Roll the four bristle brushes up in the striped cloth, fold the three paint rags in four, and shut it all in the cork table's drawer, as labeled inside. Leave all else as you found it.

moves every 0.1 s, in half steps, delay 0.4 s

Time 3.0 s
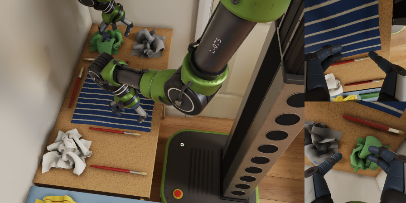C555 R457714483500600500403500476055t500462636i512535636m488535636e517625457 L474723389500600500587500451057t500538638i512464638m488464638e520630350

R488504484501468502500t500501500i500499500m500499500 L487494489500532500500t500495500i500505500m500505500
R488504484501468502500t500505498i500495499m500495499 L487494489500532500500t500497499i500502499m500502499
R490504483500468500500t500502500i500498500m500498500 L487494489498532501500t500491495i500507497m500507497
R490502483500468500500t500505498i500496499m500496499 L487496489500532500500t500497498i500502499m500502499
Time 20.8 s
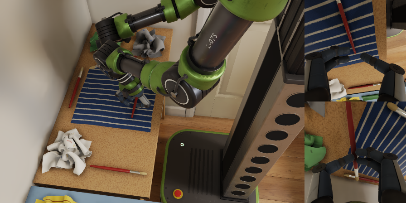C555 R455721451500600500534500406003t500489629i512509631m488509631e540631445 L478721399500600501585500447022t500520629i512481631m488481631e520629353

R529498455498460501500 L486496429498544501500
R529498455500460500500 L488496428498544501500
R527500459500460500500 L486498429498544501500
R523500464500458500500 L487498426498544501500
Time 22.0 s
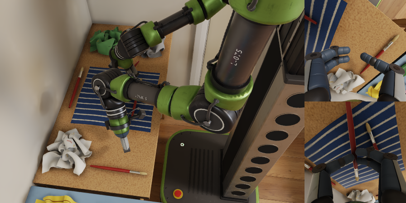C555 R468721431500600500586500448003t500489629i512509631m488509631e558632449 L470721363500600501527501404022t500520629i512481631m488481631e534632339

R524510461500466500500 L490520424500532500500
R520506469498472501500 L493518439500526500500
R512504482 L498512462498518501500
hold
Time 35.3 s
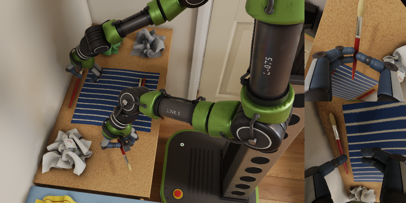C555 R430723433493600501599507487028t500475630i512520631m488520631e528629443 L469722360500600500407500462002t500510629i512490631m488491631e553630328

hold
hold
Rt500494506i500506506m500506506
Rt500477515i500523515m500522515 Li500504498m500503499
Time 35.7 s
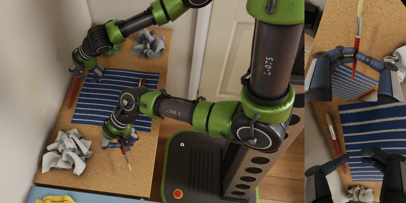C555 R432723433493600501599507487025t500478630i512520631m488520631e529629443 L469722360500600500407500462002t500510629i512491631m488491631e553630328

Rt500458516i500542516m500541516
Rt500457510i500546509m500546509
hold
Rt500484498i500516498m500517498
hold
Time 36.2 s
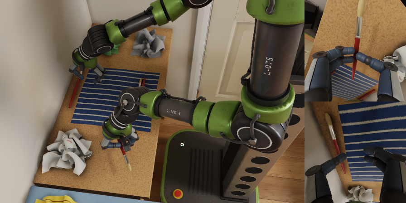C555 R432723433493600501599507487051t500465641i512533642m488533642e530629443 L469722360500600500407500462002t500510629i512491631m488491631e553630328

hold
Rt500503500i500496500m500496500 L504498512500504500500
R501498502t500512500i500488500m500488500 L505500528500508500500
R500498503 L507500551500514500500
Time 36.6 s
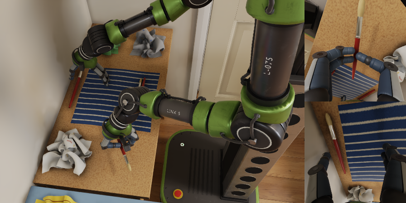C555 R432723433493600501599507487126t500427646i512573647m488573647e530629443 L469722360500600500407500462002t500510629i512491631m488491631e553630328

R498498504t500510499i500490499m500490499 L509500567500518500500
R498500504t500510499i500490499m500490499 L509500579500522500500
R498500504t500511500i500489500m500489500 L510500584502524499500
Rt500512500i500488500m500488500 L511502585502524499500
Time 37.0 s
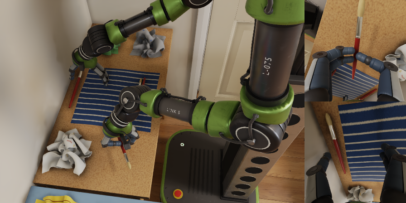C555 R432723433493600501599507487111t500435646i512563647m488563647e530629443 L469722363500600500406500466002t500510629i512491631m488491631e552630328

R498498504t500512500i500488500m500488500 L511500585503524500500
R499498506t500512500i500488500m500488500 L510500584501524502500
Rt500512500i500488500m500488500 L512500582500524500500
R501498504t500512500i500488500m500488500 L511500585500524500500
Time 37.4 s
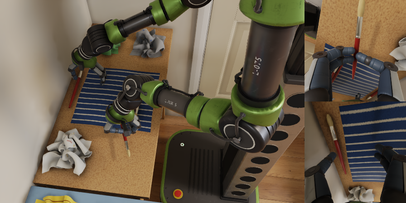C555 R431723433493600501599507487087t500447646i512551647m488551647e529629443 L470722376501600500402500478002t500510629i512491631m488491631e547631329

R498498504t500512500i500488500m500488500 L511502585502524499500
R498498504t500512500i500488500m500488500 L511500585502524499500
R498498504t500512500i500488500m500488500 L512500582502524499500
Rt500502500i500499500m500499500 L512500580500526500500
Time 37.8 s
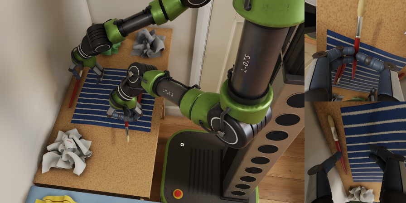C555 R431723434493600501599507487062t500460646i512539647m488539647e529629443 L472722388500600499401500490002t500510629i512491631m488491631e543632331

R500500503t500505499i500496499m500496499 L510504574500526500500
R500500503t500502500i500498500m500498500 L508516570500522500500
R500498503t500505499i500496499m500496499 L509528565502516499500
R500498503t500505498i500496499m500496499 L507536551502512499500
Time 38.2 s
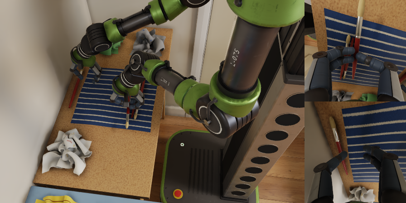C555 R430723435493600501599507487034t500474646i512525647m488525647e528629443 L473723402500600500400500503002t500510629i512491631m488491631e537632336

R500498503t500501500i500500501m500500501 L505534535
Rt500502500i500499500m500498500 L504524519500506500500
Rt500500502i500499501m500498501
Rt500501500i500498500m500498500
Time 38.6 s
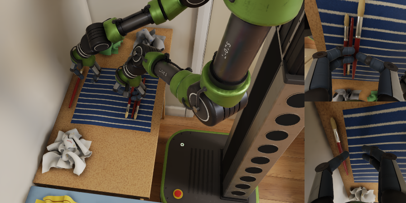C555 R430723435493600501599507487028t500478645i512522646m488523646e528629444 L475726414501600500401501516002t500510629i512491631m488491631e532632346

Rt500504499i500495499m500496499
Rt500499500i500499500m500499500 L502500499
Rt500499500
Rt500498501 Lt500499499i500502499m500501499
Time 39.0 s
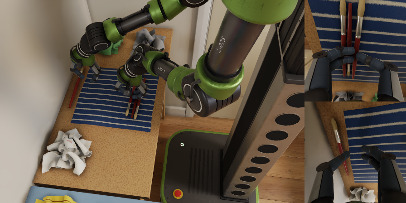C555 R430723436493600501599507487025t500479645i512521647m488521647e528629444 L475730417501600499402501518002t500510629i512491631m488491631e530631349

Lt500500499i500501500m500501500
Lt500502500i500498500m500498500
Lt500503500i500497500m500497500
Lt500507501i500493500m500493500
Lt500510501i500490500m500490500
Lt500508500i500492500
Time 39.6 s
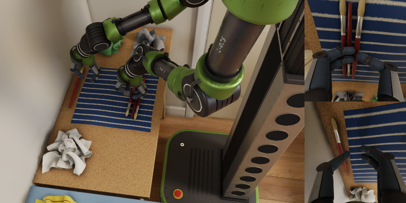C555 R430723436493600501599507487024t500479645i512520646m488520647e528629444 L475730417501600499402501518002t500510629i512491631m488491631e530631349

hold
hold
hold
hold
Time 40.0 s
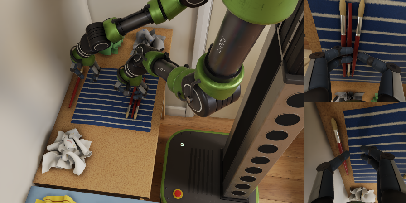C555 R430723436493600501599507487024t500479646i512520646m488520647e528629444 L475730417501600500402501518014t500516630i512485631m488485631e530631349

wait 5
L502498499
L503498498
hold
hold
hold
R499500498 L502486496501498502500
R496500498 L503472490
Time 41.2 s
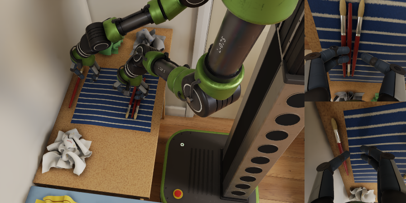C555 R430723436493600501599507487024t500479646i512520646m488520647e528629444 L475730417501600500402501518024t500521629i512480631m488480631e530631349

R492500496500500503500 L505458477500496500500
R488500494501500504500 L508450463500496500500
R485500493 L511460446500496500500
R483500493501500504500 L513476432
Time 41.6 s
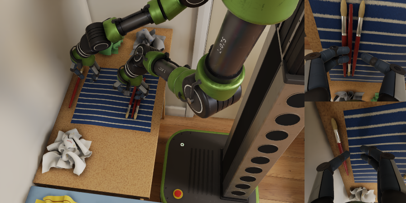C555 R430723436493600501599507487024t500479646i512520646m488520647e528629444 L475729416500600500402500518024t500521629i512480631m488480631e530631348

R483500493501500504500 L513490422500498500500
R485502493501500504500 L513496418
R485502493502500506500 L514496416
R484502494500500507500 L514496416500498500500
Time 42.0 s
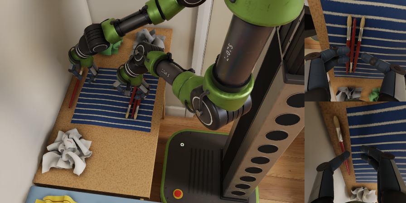C555 R428723435491600501599509487024t500479646i512520646m488520647e526629443 L476722410500600500401500516024t500521629i512480631m488480631e534632341

R485502496 L514496416
R487504495501500504500 L514498416
R488508496 L514498416
R490512497 L514498416
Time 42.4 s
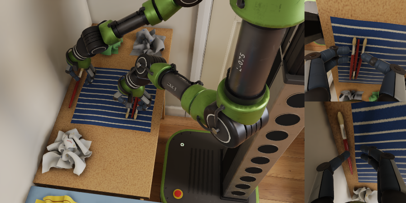C555 R424724434488599501598512487024t500479646i512520646m488520647e522627442 L478721395500600500401500515024t500521629i512480631m488480631e543631329

R492514499500500500500 L514496416
R497516500 L514496419
R497512500 L512496430
R498510501 L511498446
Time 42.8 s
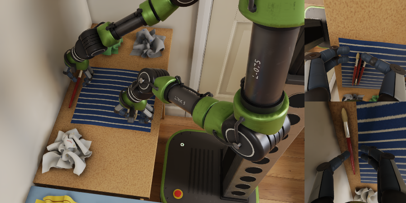C555 R422725433487599502598513487024t500479646i512520646m488520647e520627442 L480721384501600500401501514024t500521629i512480631m488480631e549630323

L507498465500498500500
hold
hold
hold
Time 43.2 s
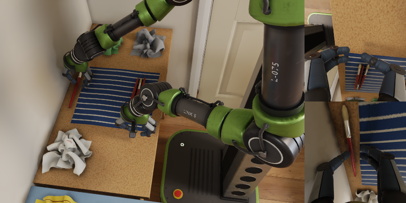C555 R421727433487599502598513487024t500479646i512520646m488520647e516625441 L482720371501600500401500514024t500521629i512480631m488480631e558628319

hold
hold
R503500500
hold
hold
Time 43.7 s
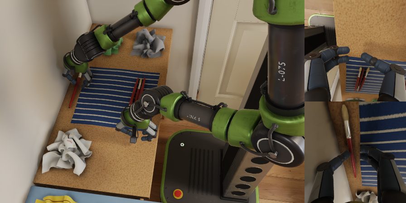C555 R421728433487599502598513487024t500479646i512520646m488520647e515625441 L482720368501600500401501514024t500521629i512480631m488480631e562627318

R500500500
hold
hold
R503500500
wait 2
R502500499
hold
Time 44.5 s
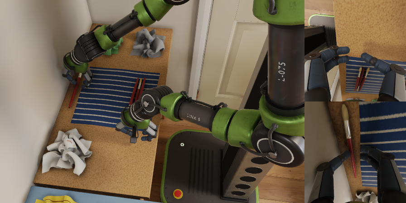C555 R421728433487599502598513487024t500479646i512520646m488520647e515624441 L482720368501600500401501514024t500521629i512480631m488480631e562627318

R502500499
hold
R501500502
hold
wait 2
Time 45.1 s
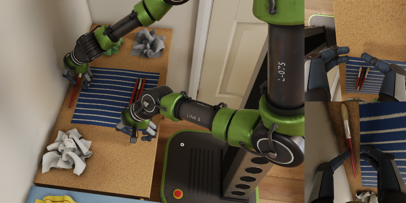C555 R421729433487599502598513487024t500479646i512520646m488520647e514624441 L482720368501600500401501514024t500521629i512480631m488480631e562627318

R503500500
R503502500499500498500
hold
R503502500
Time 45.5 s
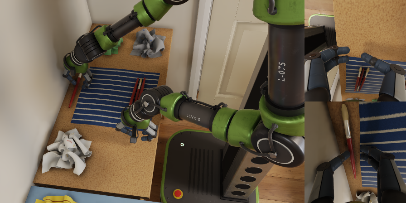C555 R421729433487599502598513487024t500479646i512520646m488520647e514624441 L483720368501600500401501514024t500521629i512480631m488480631e562627318

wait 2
R506500501500500497500
R506498501
R507498500499500496500
R507500500500500493500
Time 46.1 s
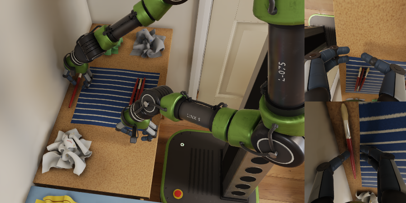C555 R421729433487599501598513487024t500479646i512520646m488520647e514624441 L482720368501600500401501514024t500521629i512480631m488480631e562627318

R507500500499500491500
R506502501499500491500
R506502501
R506502501498500494500
